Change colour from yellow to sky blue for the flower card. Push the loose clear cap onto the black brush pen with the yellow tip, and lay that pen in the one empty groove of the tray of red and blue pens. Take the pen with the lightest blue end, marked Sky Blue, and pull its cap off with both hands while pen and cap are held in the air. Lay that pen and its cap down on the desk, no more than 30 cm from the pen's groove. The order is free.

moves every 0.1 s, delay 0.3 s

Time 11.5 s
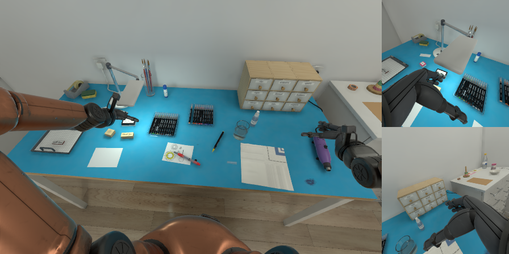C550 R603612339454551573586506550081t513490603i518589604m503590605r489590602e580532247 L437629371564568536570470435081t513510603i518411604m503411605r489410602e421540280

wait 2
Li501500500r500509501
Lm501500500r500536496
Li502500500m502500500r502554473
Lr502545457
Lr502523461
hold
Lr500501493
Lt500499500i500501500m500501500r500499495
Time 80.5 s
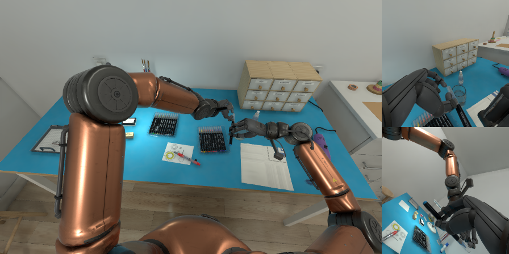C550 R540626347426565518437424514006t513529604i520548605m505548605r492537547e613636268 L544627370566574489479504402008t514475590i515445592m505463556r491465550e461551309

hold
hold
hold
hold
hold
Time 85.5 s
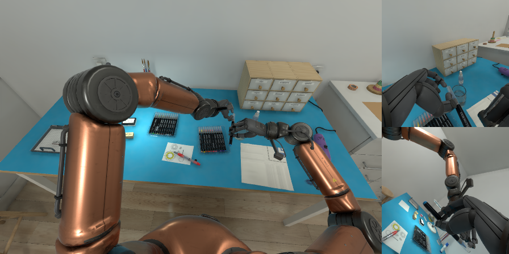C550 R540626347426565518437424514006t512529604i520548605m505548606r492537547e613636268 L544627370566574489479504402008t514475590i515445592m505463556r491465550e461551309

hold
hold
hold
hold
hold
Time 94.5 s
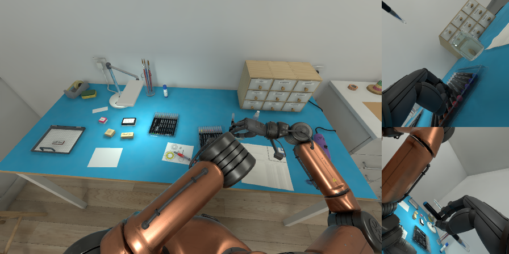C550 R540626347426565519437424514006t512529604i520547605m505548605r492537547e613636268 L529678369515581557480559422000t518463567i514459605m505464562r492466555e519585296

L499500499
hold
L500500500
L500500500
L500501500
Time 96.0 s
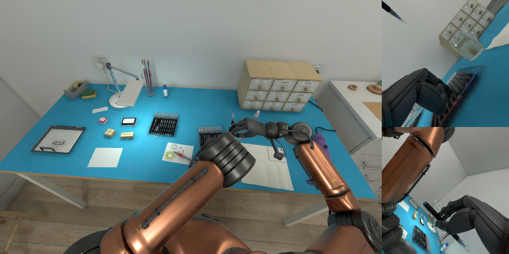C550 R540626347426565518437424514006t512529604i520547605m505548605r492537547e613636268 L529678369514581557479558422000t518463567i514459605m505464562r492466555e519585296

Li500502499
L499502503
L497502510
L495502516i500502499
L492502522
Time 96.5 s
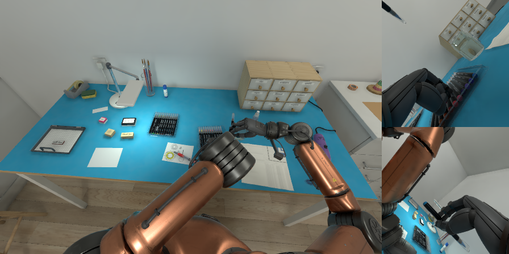C550 R540626347426565519437424514006t512529604i520547605m505548605r492537547e613636268 L529678369514581557479559422000t518463567i514459605m505464562r492466555e519585296

L491502525
L491502527
L491503527i500499501
L491502526
L491502526
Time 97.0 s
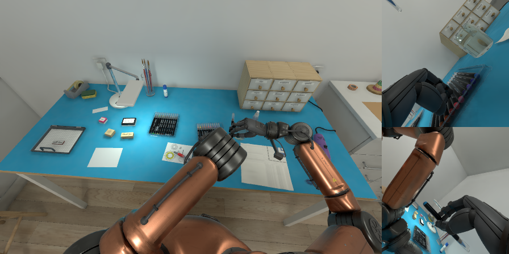C550 R540626347426565519437424514006t512529604i520547605m505548605r492537547e613636269 L526678378515581557479559422000t518463567i515462604m505464562r492466555e516587301

L491502527
L491501526
L491501526
L491501527i500499500e490512510
L491501526
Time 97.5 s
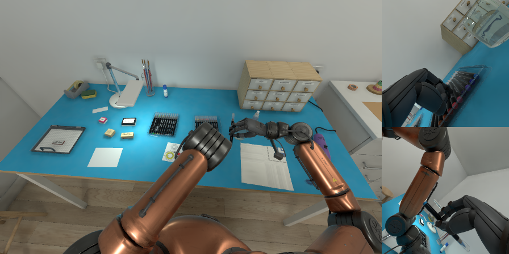C550 R540626347426565519437424514006t512529604i520547605m505548605r492537547e613636268 L523678391515581557479559422000t518463567i515460604m505464562r492466555e509590308

L492501525i499499500
L491501526
L491501525
L493501519
L496500512
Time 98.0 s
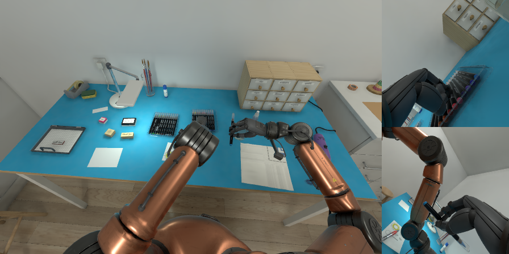C550 R540626347426565519437424514006t512529604i520547605m505548605r492537547e613636268 L518678405515581557479558421000t518463567i515462604m505464562r492466555e503595314

L498496506i499497501
L499489501
L501479498
L502473497i500499500
L501476497
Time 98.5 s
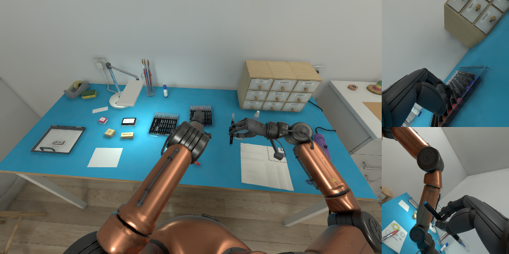C550 R540626347426565519437424514006t512529604i520547605m505548605r492537547e613636268 L516678414515581556479558421000t518463567i515462604m505464562r492466555e498599318

L500483498
L500491499
Li500499501
hold
hold
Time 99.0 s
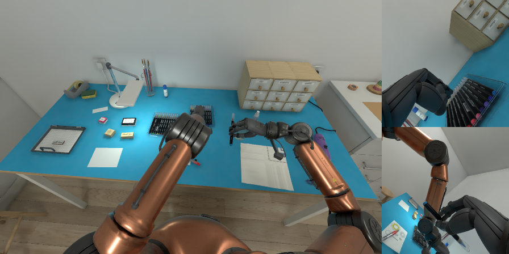C550 R540626347426565518437424514006t512529604i520547605m505548605r492537547e613636268 L516667413515581556480558421000t518463567i515462604m505464562r492466555e498589316

hold
hold
L500499500
hold
hold
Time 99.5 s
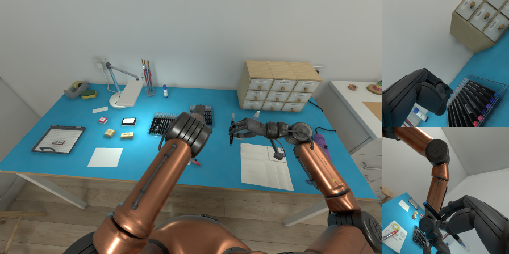C550 R540626347426565518437424514006t512529604i520547605m505548605r492537547e613636268 L516666413515581556479558421000t518463567i515461604m505464562r492466555e498588316

Lt500500502i499497501m500500501
Lt499502515i499485504m500499510
Lt497516532i500470504m499491527
Lt496536534i504459500m499467539
Lt496544522i504465497m500450532
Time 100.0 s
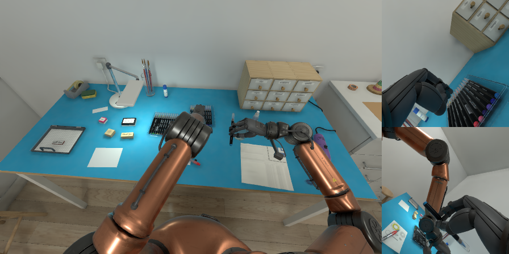C550 R540626347426565518437424514006t512529604i520547605m505548605r492537547e613636268 L516666413515581556479558421000t518463568i515460605m505464562r492466555e498588316

Lt497535507i505479496m501455516
Lt499517500i503490497m502478503
Lt500506499m501490500
Lt500503499
L499499500t500497501i501503501m500504500
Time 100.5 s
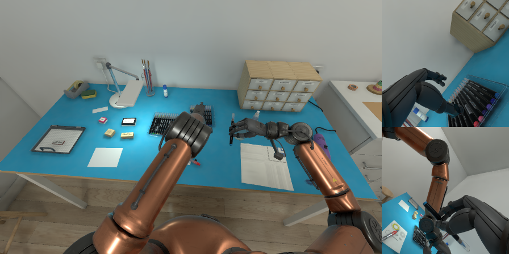C550 R540626347426565518437424514006t512529604i520547605m505548605r492537547e613636268 L516666413515581556479558421073t513503605i518415606m504420606r492466555e498588316

L499496499500503500500t500489501i500516501m500511500
L498491497500507500500t500485501m500511500
L497482494501513500500i500512500m500512500
L496475491501519500500t500491500i500511500m500512500e475476505
L496469489500524499500t500490500i500512500m500512500e469474505
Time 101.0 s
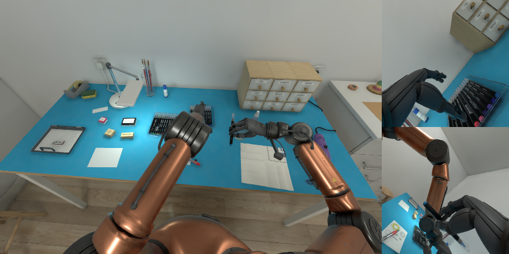C550 R540626347426565518437424514006t512529604i520547605m505548605r492537547e613636268 L516666413516581556478558422077t513506605i520416605m505417605r492466555e497587316

L496466488500527499500t500488500i500512500m500512500
L498464485501528500500t500490500i500505500m500505500
R500500500500500499500 L501464482501528500500t500497500i500503500m500506500
R500499500499500497500 L507464477500528500500t500496500
R499499500499500495500 L512465473500528500500t500497499i500503499m500503499
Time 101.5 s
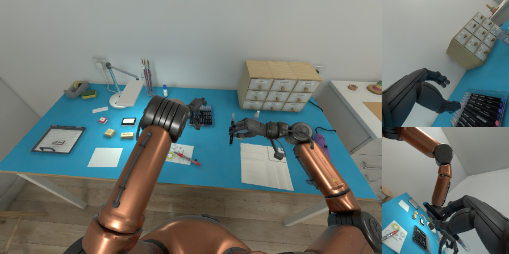C550 R540626347426565518437424514006t512529604i520547605m505548605r492537547e613636268 L515651408536580548452560436040t513488605i520437605m505434606r492466555e483575319

R499499499499500494500 L515465471500529499500i500501500m500501500e497491496
R499499499499500493500 L517466469500529499500t500499500
R499498500498500493500 L519467468500528500500
R499498500498501492500 L519466469501528500500
R499499500499501492500 L518469471501526500500
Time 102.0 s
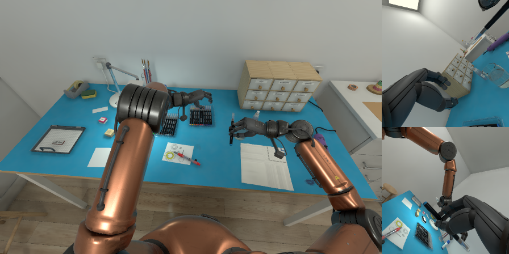C550 R540626347430570518432428515006t512529604i520547605m505548605r492537547e614632269 L520632395556579524427561469028t513481604i520441605m505440605r492466555e475567317

R499499500499500492500 L518475472500523499500
R499499500498500493500 L517486475500518499500
R499499500498500494500 L516497479500512500500
R500499500499500495500 L514506483500506500500
R500499500500500497500 L512513487
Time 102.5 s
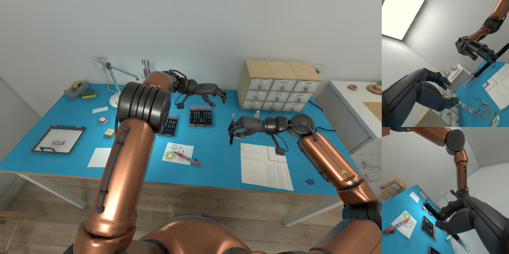C550 R539626347441579516422439517006t512529604i520547605m505548605r492537547e617623271 L530615377561579496421561508028t513481605i520440605m505440606r492466555e477565316

R499499500500500498500 L509512491
L505508494
L502504497
hold
L500500500500501500500
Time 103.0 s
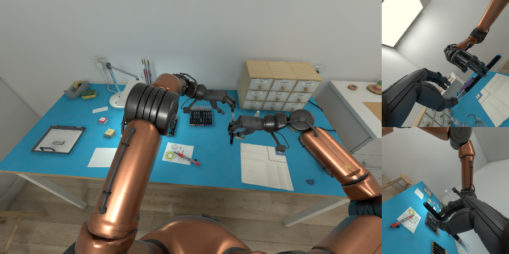C550 R539626347448584514418446518006t512529604i520547605m505548605r492537547e617617272 L537619369560579489423561517028t513481605i520441605m505440606r492466555e481565314

L500500500
hold
hold
L502501500
L504504500t500498500i500502500m500502500
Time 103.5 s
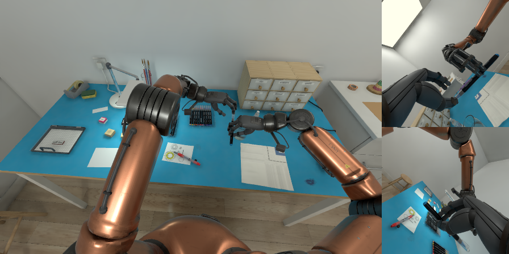C550 R539626347448584514418446518006t512529604i520547605m505548605r492537547e617617272 L538620368560579488423561518028t513481605i520441605m505440606r492466555e481565314

L507508501t500495499m500503499
L509511502501499500500t500498500m500502500
L509511502
L509509500
L506507499
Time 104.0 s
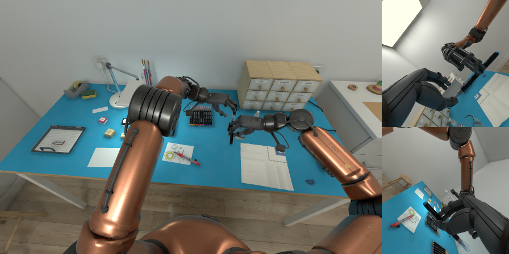C550 R539626347448584514418446518006t512529604i520547605m505548605r492537547e617617272 L539621368560579488423561518027t513480605i520441605m505441606r492466555e482567315

L504506499
hold
L501500500
Lt500496500i500504500m500504500
Lt500495500i500505500m500506500
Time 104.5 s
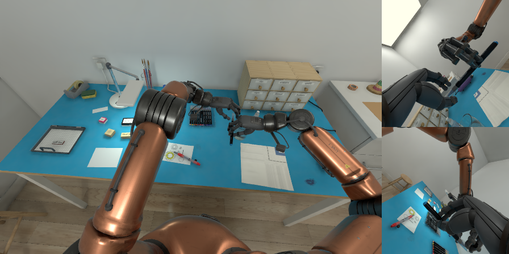C550 R539626347448584514418446518006t512529604i520547605m505548605r492537547e617617272 L544627368560579489423561518024t513479605i520442605m505442606r492466555e484570316

Lt500495500i500505500
Lt500495499i500503499m500503499
Lt500497500i500503500m500503500
Lt500495500i500505500m500505500
hold
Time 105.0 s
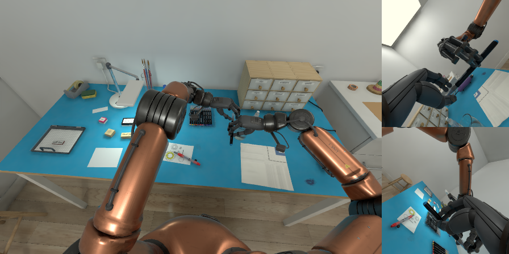C550 R539626347448584514418446518006t512529604i520547605m505548605r492537547e617617272 L544627368560579489423561518015t513475605i520447605m505447606r492466555e484570316

Li500505500m500506500
Lt500496499i500501500m500502499
Lt500492497i499503499m500503498r500500499
Lt501487496i499504498m500504497r500500497
Lt501488496
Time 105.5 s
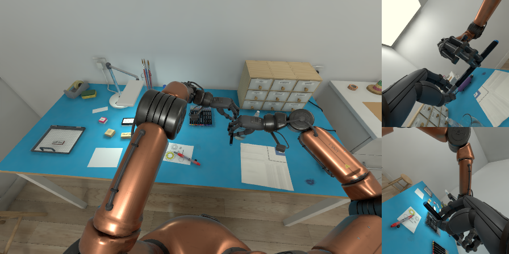C550 R539626347448584514418446518006t512529604i520547605m505548605r492537547e617617272 L544627368560579489423561518008t513472605i520451606m505451606r492466555e484570316

Li499506498m499506497
Lr500500498
Lr500500498
Rt500511497 Lt501488496m500507497r500500498
Rt501517494i499492497m500493497 Lt502482493i499509497m500509496r500500498
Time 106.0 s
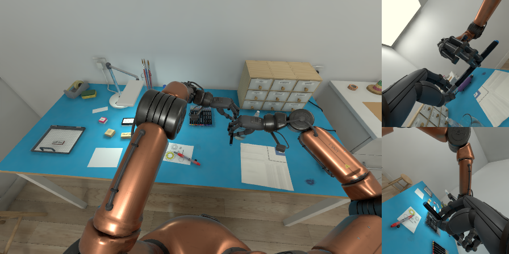C550 R539626347448584514418446518006t512529604i520547605m505548605r492537547e617617272 L544627368560579489423561518006t513470605i520451605m506451606r492466553e484570316

Rt501519493m500492497 Lt502480492i498510496m500510495r500500498
R500500498i498491497 L500500501r500500498
R500500497 L500500502r500499498
R499499496m499492496 L500499503
R498499495 L501499504
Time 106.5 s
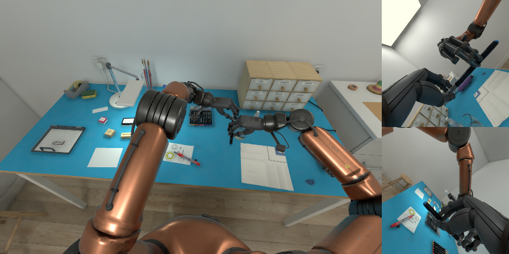C550 R539626347448584514418446518005t512529604i520547605m505548605r492537547e617617272 L544627368560579489423561518005t513470604i520452606m506452605r492466550e484570316

R498500495 L501499505
R498500494t505519493i499491496 L501500506r500499499
R498500494 L500500506
R499500496 L500500503
hold
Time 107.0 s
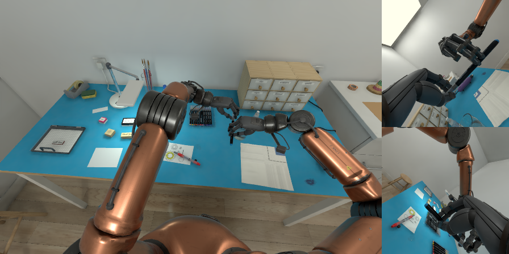C550 R539626346448584515418446519005t509529604i519547605m505547605r492537547e618617271 L544627369560579489423561518005t514470605i519452605m506452605r492465548e484571317

Rt506519493 L501499500
R500499500
hold
Rt506518493
R499500496t506516494i499493497m500494497 L500499504t501484494i499508497m499508497
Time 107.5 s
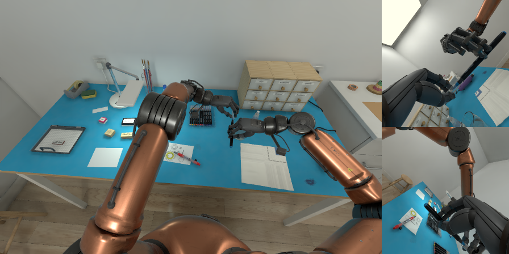C550 R539626344448584514418446518005t510529604i520547605m505547605r492537547e618617270 L544627371560579489423561518005t513470605i519452605m506452605r492464547e484573317

R498500490t506514495 L501499509t501485495i500507497m499507497
R498500489t506513496i499493498m499495498 L502500510t501486495
R498500492t505512496i498493498m499495498 L502500508t501487496i499506498
R498500494 L501499506t501487496m499507497
R498499494t504511496i498493497m500496498 L501499505t501488496m499506497
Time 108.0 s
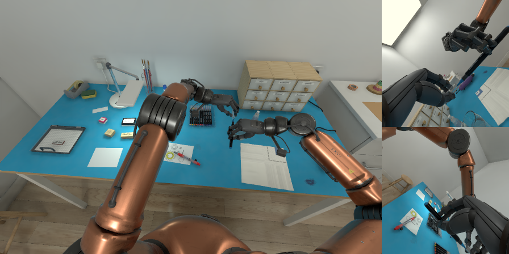C550 R538626342448584514418446518005t511529604i520547605m506547605r492537547e619617268 L545627373560579489423561518006t513470605i520452605m506452606r492464547e484575318

R499499496t504511497
L500500501
Rt503511497m500497499 Li499505498m499506498
hold
R500500499
